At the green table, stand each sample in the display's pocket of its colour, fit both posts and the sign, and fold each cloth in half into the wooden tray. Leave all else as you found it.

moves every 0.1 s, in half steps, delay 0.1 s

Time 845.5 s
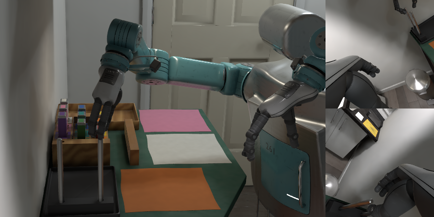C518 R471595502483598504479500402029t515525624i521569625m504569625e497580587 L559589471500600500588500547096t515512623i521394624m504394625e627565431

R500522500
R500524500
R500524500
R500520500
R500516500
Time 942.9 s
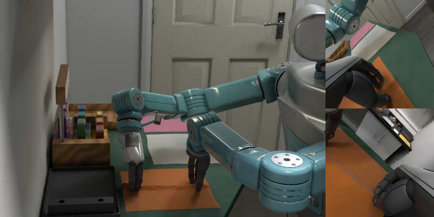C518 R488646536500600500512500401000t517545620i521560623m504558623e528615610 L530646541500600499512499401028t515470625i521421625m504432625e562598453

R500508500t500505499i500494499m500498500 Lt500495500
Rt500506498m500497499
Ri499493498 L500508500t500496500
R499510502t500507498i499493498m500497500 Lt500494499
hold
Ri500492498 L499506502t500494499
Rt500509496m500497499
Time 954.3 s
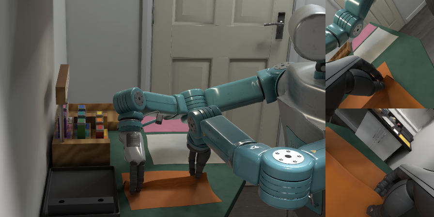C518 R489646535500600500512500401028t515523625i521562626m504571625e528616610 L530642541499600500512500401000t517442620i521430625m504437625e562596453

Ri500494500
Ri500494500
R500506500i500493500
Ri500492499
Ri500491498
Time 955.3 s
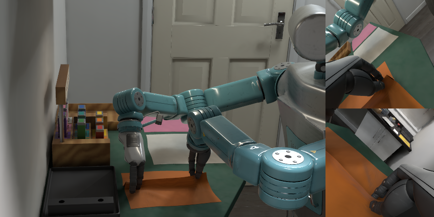C518 R489646535500600500512500401007t515534623i522547624m504565624e528616610 L530642541500600500512500401000t517442620i521430625m504437625e562596453

Ri497489495m500497499
Rt502515495m500497499
R500506500t502516495i496489495
R500506500m500498500
R500508500t502516495m500498500
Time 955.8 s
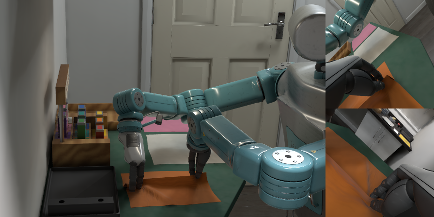C518 R489646535500600500512500401002t514536623i521546624m504560623e528616610 L530642541499600500512500401000t517442620i521430625m504437625e562596453

Ri500487494
hold
R498506499
Rt503516495m500499500
hold
Rm500498500
Rt503516494
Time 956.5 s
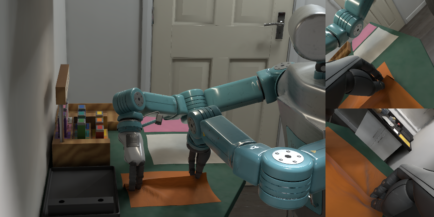C518 R489646535500600500512500401000t514537623i523546624m504558623e528616610 L530642541499600500512500401000t517442620i521430625m504437625e562596453

hold
Rt503517494
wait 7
R503498499
R502490501
R499480502m500498499 L501500498
R499476502 L501498498
R499474502 L501492498
R499472502 L499484497
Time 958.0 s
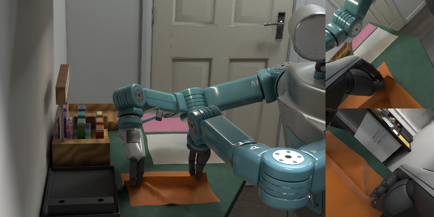C518 R489643535500600500512500401000t514538623i523547625m504557623e528614610 L530642541499600500512500401000t517442620i521430625m504437625e562596453

R499468502 L499474497
R499466502 L501466498
R499462502 L502462496
R499460502 L502460496
R498456504 L502456496
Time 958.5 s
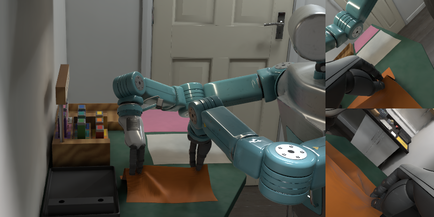C518 R489634536500600500512500401000t514538623i523547625m504557623e527610609 L530634540499600500512500401000t517442620i521430625m504437625e562593452

R499454502 L501454498
R499454502 L501454498
R500454500 L500454500e501470503
R500454500 L500454500
R500454500 L500454500
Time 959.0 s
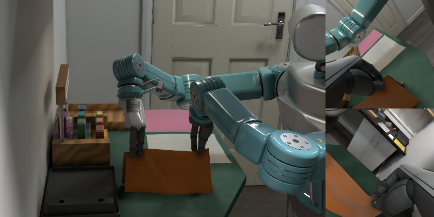C518 R489622537500600500512500401000t514538623i523547625m504557623e526603608 L530622540499600500512500401000t517442620i521430625m504437625e562587453

R500458500 L500458500
R500460500 L500460500
R500466500 L500464500
R500470500 L500470500
R500478500 L500478500
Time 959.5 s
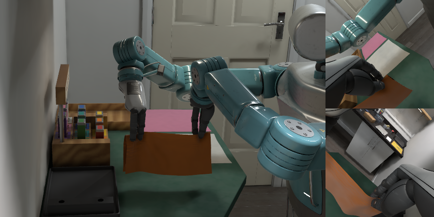C518 R489611537500600500512500401000t514538623i523547625m504557623e525596606 L530611540499600500512500401000t517442620i521430625m504437625e562581454

R500484500 L500486500
R500492500 L500492500
hold
hold
hold
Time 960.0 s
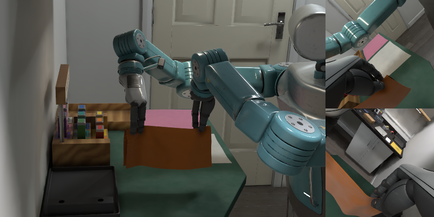C518 R489607536500600500512500401000t514538623i523547625m504557623e525593605 L530607540500600500512500401000t517442620i521430625m504437625e562580455

hold
hold
hold
hold
hold
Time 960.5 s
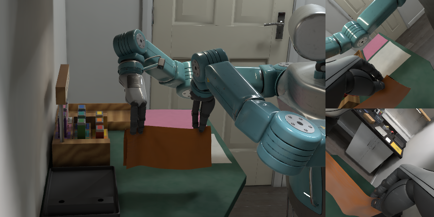C518 R489607536500600500512500401000t514538623i523547625m504557623e525593605 L530607540500600500512500401000t517442620i521430625m504437625e562580455

hold
hold
hold
R498496506 L500496504
R497490512500504500500 L500490511
